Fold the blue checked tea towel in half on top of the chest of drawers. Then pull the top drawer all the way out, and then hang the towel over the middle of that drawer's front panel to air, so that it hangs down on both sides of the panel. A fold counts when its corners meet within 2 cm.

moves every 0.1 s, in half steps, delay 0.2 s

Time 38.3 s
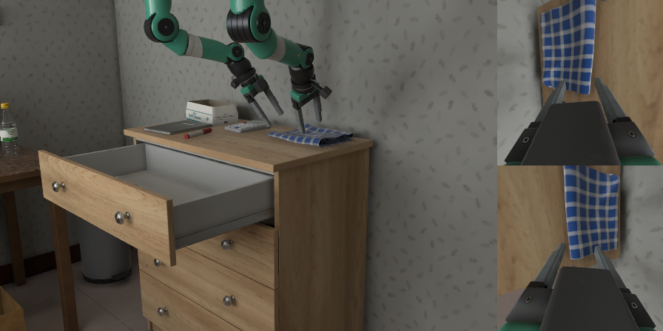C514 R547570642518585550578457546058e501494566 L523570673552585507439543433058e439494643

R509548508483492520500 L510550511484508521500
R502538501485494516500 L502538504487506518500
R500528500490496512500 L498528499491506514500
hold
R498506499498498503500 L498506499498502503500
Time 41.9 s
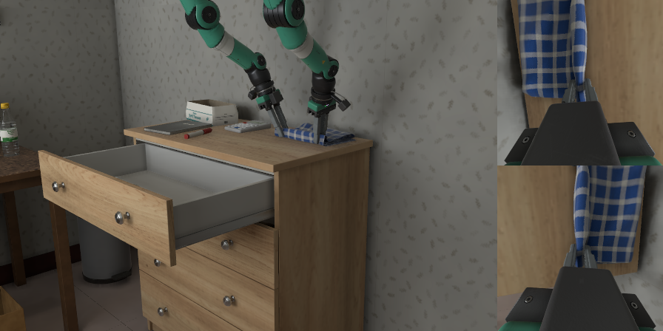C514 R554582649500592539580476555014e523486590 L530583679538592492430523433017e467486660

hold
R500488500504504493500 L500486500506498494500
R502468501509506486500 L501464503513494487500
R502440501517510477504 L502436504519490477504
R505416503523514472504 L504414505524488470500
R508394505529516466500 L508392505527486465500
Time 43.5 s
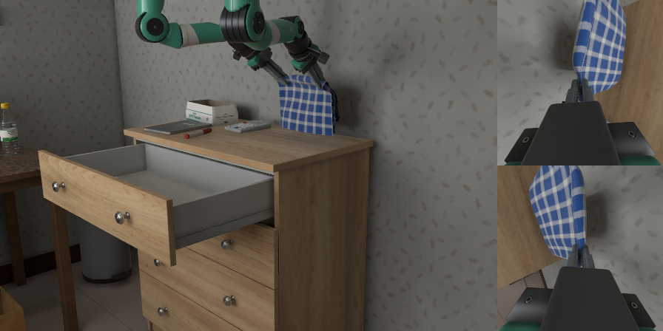C514 R556539650543565562568431525007e498494560 L532539680570565530461570439007e432494640

L499500502500500500504
hold
hold
hold
hold
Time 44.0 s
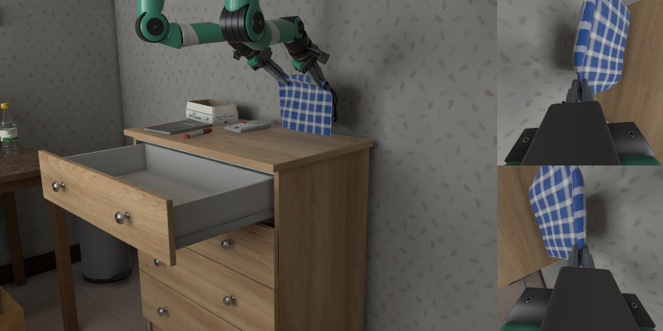C514 R556539650543565563567430525007e497494560 L532539681570565530461570439006e432494640

hold
hold
hold
hold
hold
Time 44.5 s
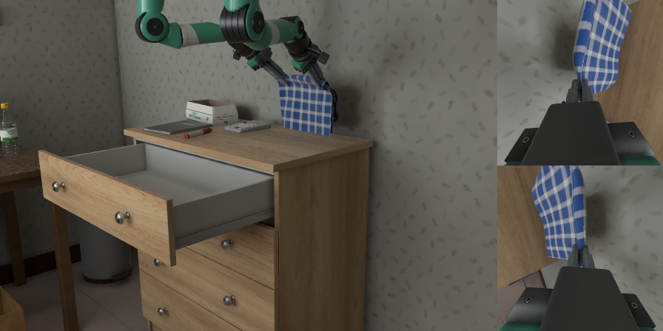C514 R556539650543565563567430525007e497494560 L532539681570565530461569439006e432494640

hold
hold
hold
hold
hold
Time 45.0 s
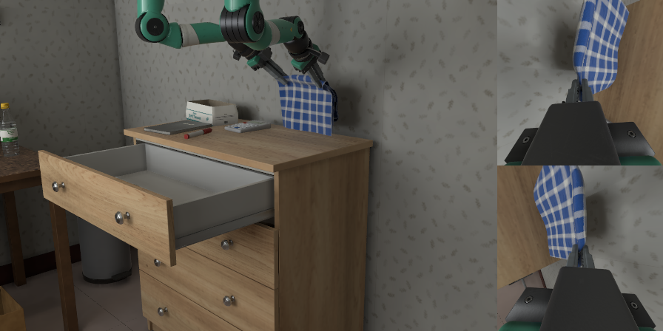C514 R556539650543565563567430525007e497494560 L532539681570565530461569439006e432494640

hold
hold
hold
hold
hold
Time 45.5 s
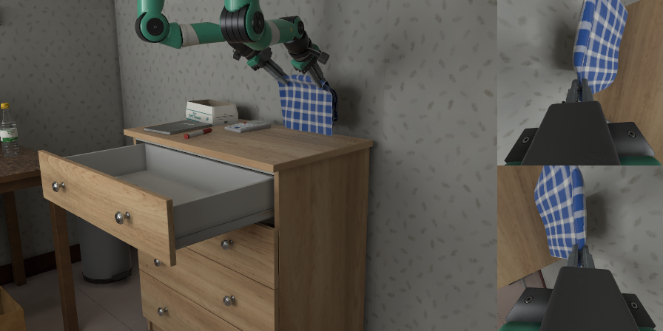C514 R556539650543565563567430525007e497494560 L532539681570565530461569439006e432494640

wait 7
B499500502
B497500509
B495500520
R500500500 B492500533
B489501545
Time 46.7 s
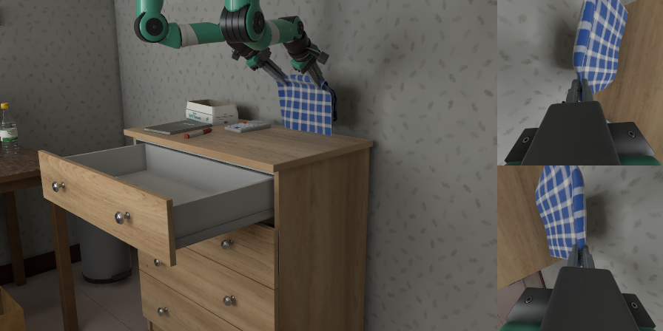C514 R555539651542565563567430527007e497494560 L530539681570565531462569439006e431494639

B485501555
B483501563
B481500570
L500500500 B480500577
B479500581
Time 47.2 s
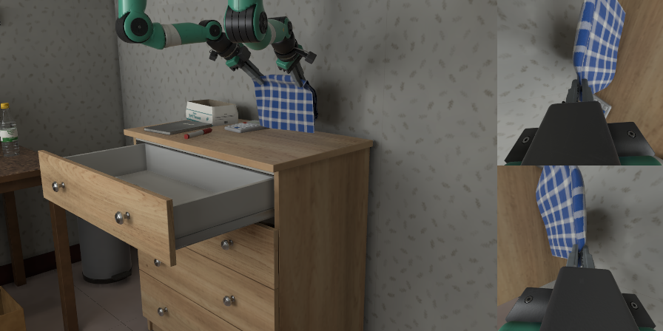C514 R540539662530565570561430538007e500494561 L510539687563565543474569433006e421494629

B479500584
B479500584
B479500583
B479500580
B480500575
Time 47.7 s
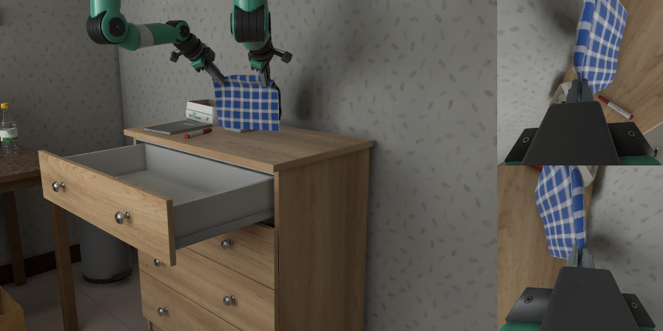C514 R509539673507565576546430555007e503494565 L473539687546565560496569428006e406494603

B482500569
B484500561
B487500552
B490500541
B493500530
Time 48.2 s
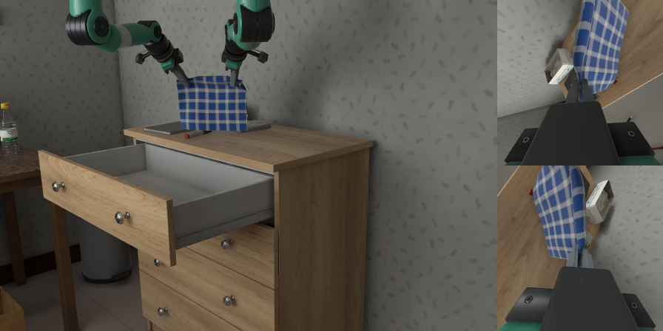C514 R487539674490565576533430564007e504494568 L449539681532565569512570429006e402494585

B495501518
B498501509
B498502509
B497503517
B495506530
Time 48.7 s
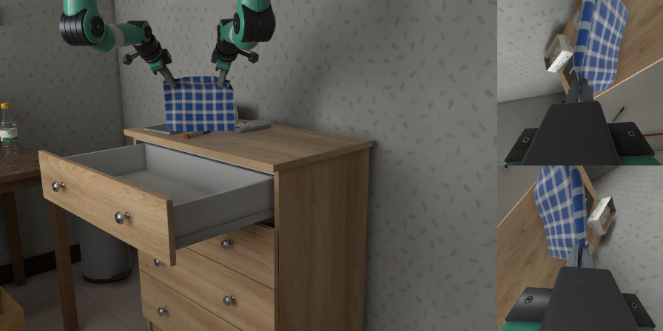C514 R479539674484565575528430566007e505494569 L440539677526565571518570430006e401494577

B493509542
B491511553
B489512562
B487513570
B486514576
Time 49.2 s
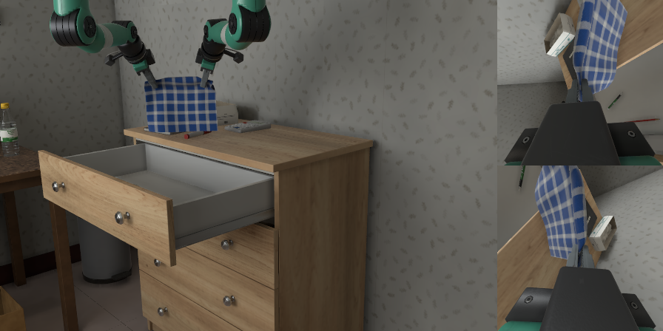C514 R459539673473565571517430570007e501494574 L420539670515565575528569434006e398494565

B485516581
B485516583
B485516584
B485515583
B486515580
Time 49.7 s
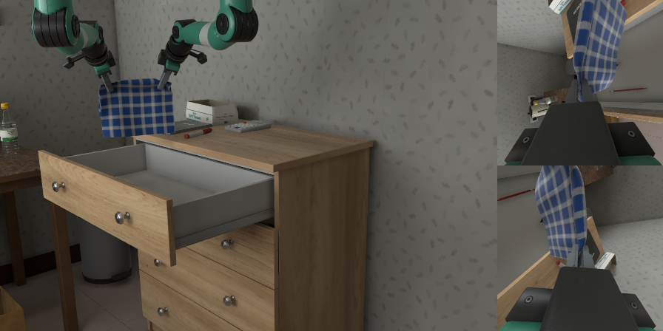C514 R427539665456565562499430572007e494494579 L391539652496565576544569443006e396494547

B486515575
B488514568
B489512561
B491509551
B493507541
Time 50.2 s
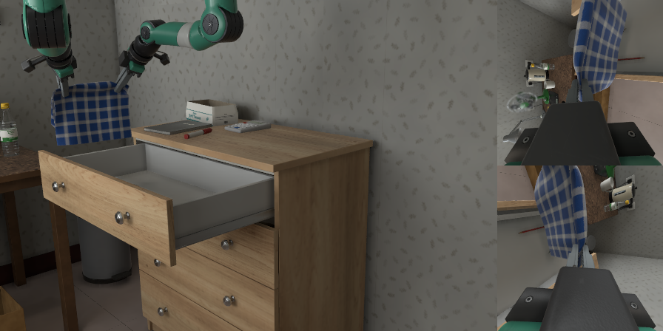C514 R396539647440565547478430568007e483494583 L365539624474565572558570458006e400494522

B495506529
B497504517
hold
hold
hold
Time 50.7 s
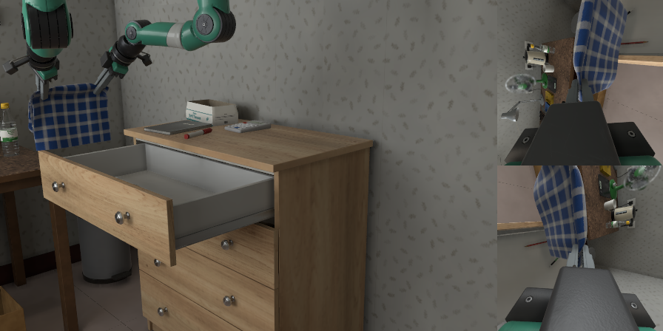C514 R387539639436565541472430566007e480494584 L358539613467565569562570464006e403494515

hold
R500500500 L500500500
hold
R500506500e500506500 L500506500e500506500
R500522500e500522500 L500522500e500522500
R500538500e500540500 L500538500e500540500
R500548500e500550500 L500548500e500550500
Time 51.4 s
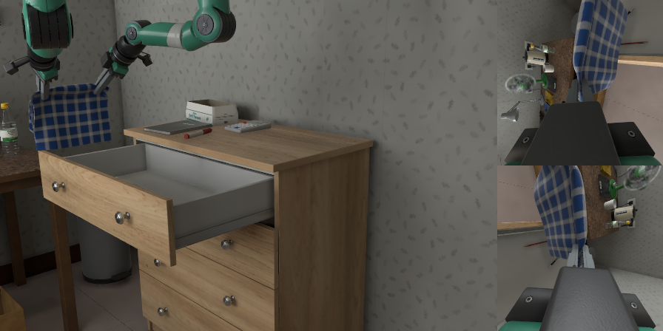C514 R388540639436565541472430566007e480495584 L358540614468565569562570464006e403495515

R500544500e500548500 L500544500e500548500
R500532500e500534500 L498532499e500534500
hold
hold
L500500500
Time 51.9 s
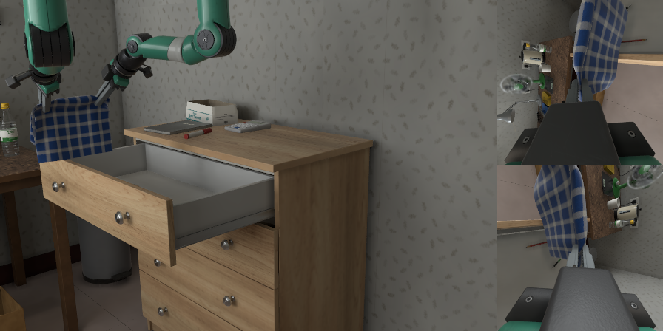C514 R387548639436565541472430566007e480503584 L358548614467565569562570464006e403503515

hold
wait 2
R495522504494496494500 L494522501494502494500
R492542505488494490500 L492544497489502491500
R511558483485492486500 L509560478486504489500
R538558455487494487500 L537558450486504489500
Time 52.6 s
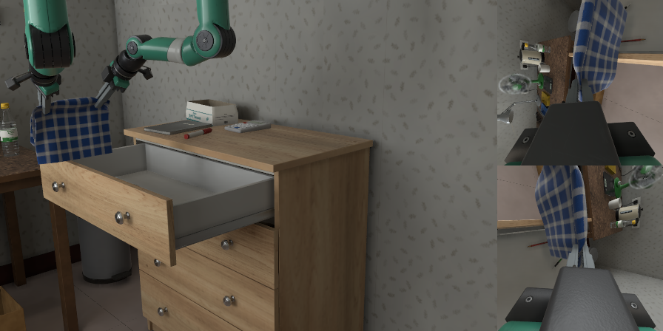C514 R387551639437567538469433567007e478504585 L358551614470567567563567461006e402504517

R566552426490494489500 L564552425488504490500
R575544415489496491500 L575542415489504491500
R577542416489496491500 L574542417491504492500
R573550418488496490500 L571550417490504489500
R568564427489494488500 L563564426489506488500
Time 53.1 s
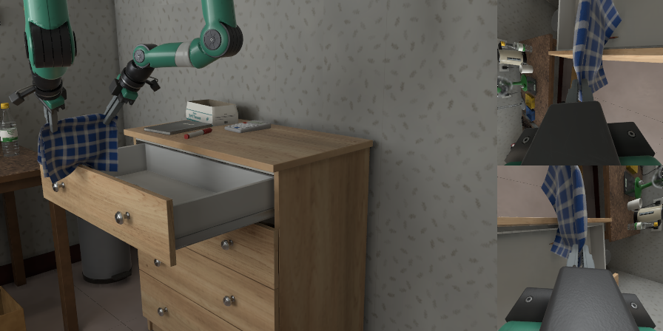C514 R398562626441575530462442572007e487503580 L369562600477575562566559454006e406502507

R557576437487494487500 L557576437487506487500
R548586447485492486500 L547584449485506486500
R538590458484492485500 L536588459484506485500
R525588471481492485500 L525590471482508484500
R513584482480492487500 L517588485483508482500
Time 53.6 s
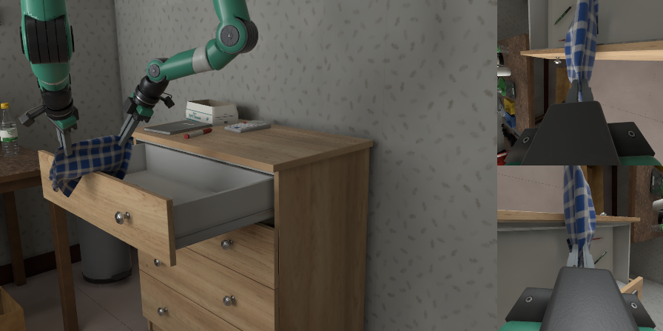C514 R410578613447582519454452575007e494501579 L381578587487582555569548446006e407501501

R500576488478492491500 L514584500488508478500
R492568490475492494500 L516576512492508476500
R485556490476492497500 L521568523496508476500
R483546489478494498500 L525560528497506479500
R484538488482494498500 L528552527497506482500
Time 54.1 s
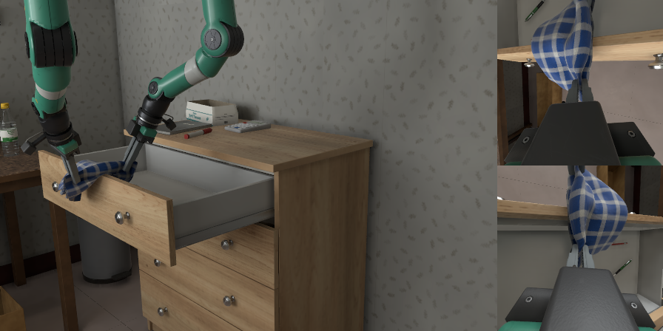C514 R410594610451587503447468578007e482503582 L385595587503587549572532438006e404503513

R487532487487496499500 L527546524497504486500
R490526489489496498500 L525538520498504489500
R495520492494498498500 L521530516
L515520507
R505512496
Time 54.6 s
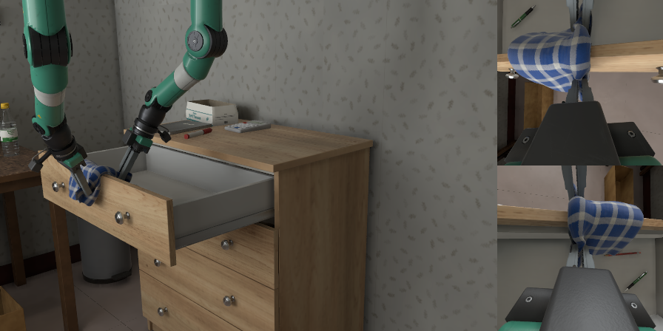C514 R406599607450586492445476580007e474504588 L390604592514586549573525436007e398503526

R505508496499500497500
hold
hold
hold
R506508499
hold
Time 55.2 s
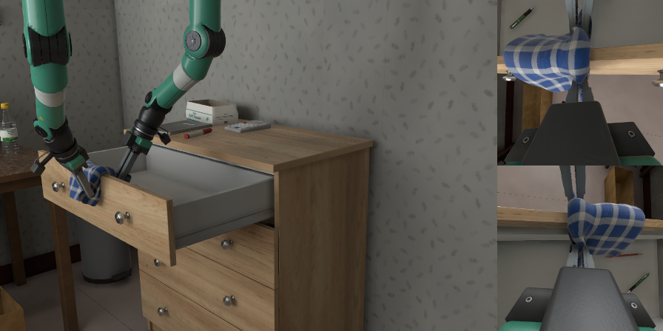C514 R406600607450586491445476580007e474504588 L390604593514586549573525436007e397503527

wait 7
R507508497500498496528 L504508498496502500528
hold
hold
hold
L500500500
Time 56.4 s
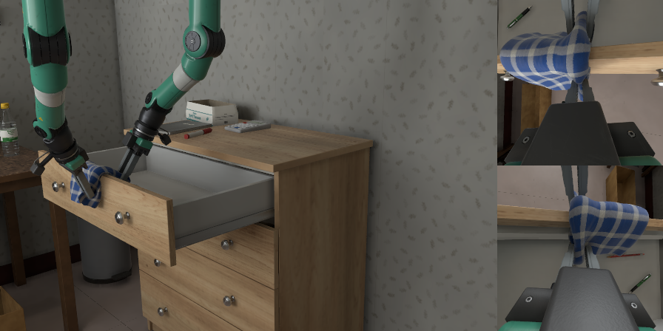C514 R407601607451587491444477580034e473504588 L391605592515587548573523436023e397503529

hold
hold
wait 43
R501498503 L498498499
R502498504 L498498496
R513492506502502501500 L491492487502498501500
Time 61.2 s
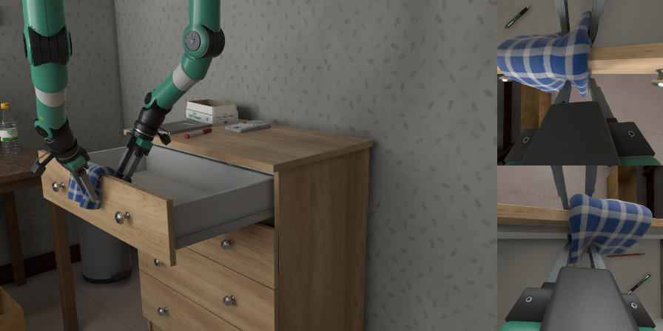C514 R407601607451587491444477579035e473504588 L391605592514587547573523435035e397503529

R527486510503502502500 L483482470502498504500
R542474512508504503500 L474466455502496508500
R551462513511504502500 L473450442504496512500
R554446513517506503500 L471432441506494516500
R552432512519508503500 L474416443507492519500
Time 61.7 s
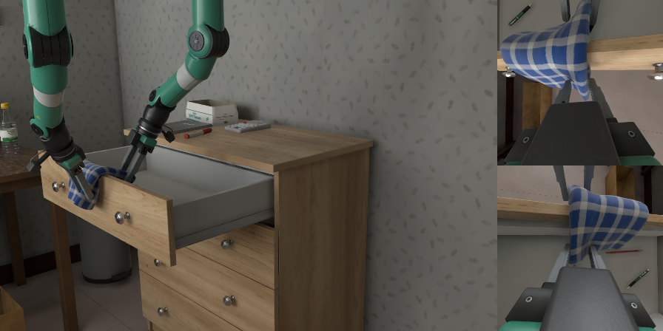C514 R411598609451587493445475580035e477504585 L388602588513587548573525436035e400504522

R547418511523510505500 L477400450508490521500
R545400512526510507500 L481384455510490525500
R539384510529510511500 L484374462513488527500
R532372509530512512500 L489366469515488528500
R522386507526510512500 L491384480514490526500
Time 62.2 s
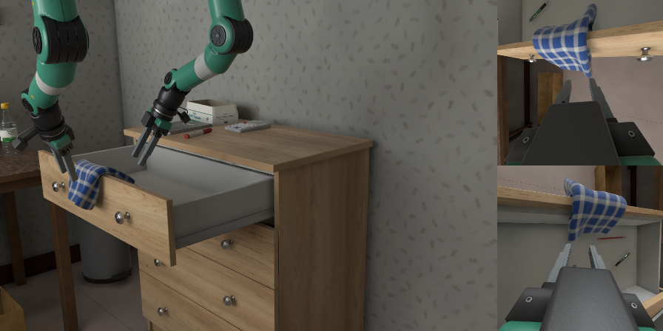C514 R422581611448585510451460578035e496498567 L383582576496585553571540442035e417498497

R511424505518506509500 L495424492
L498466499
hold
L499498502502500501500
L500500500
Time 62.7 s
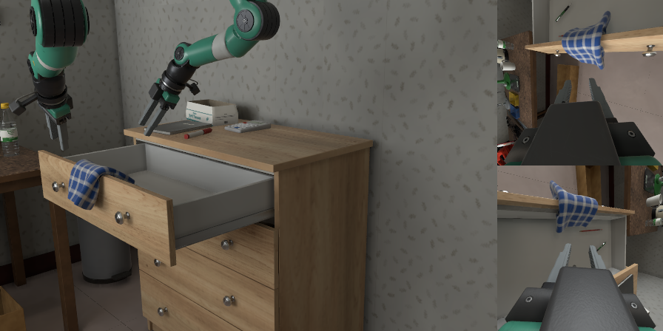C514 R426564612444579524457447573035e506493562 L381564572482579558568553449035e419493486

hold
hold
hold
hold
hold
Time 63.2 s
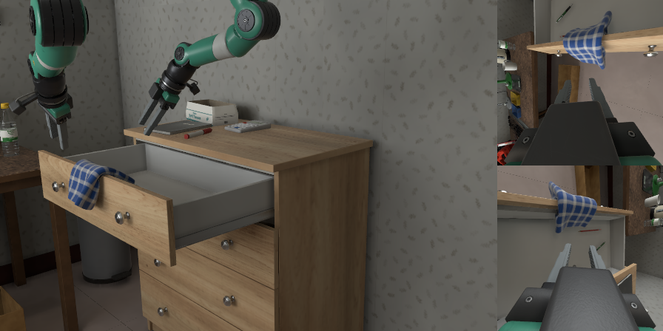C514 R426563612443579525458447573035e506493562 L381564572482579559568553450035e419493486

hold
hold
hold
hold
hold
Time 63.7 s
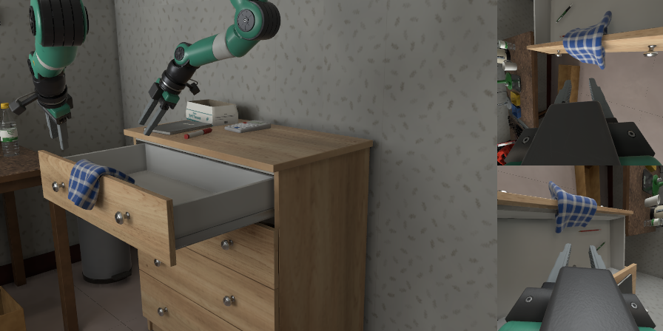C514 R426563612443579525458447573035e506493562 L381564572482579559568553450035e419493486

done
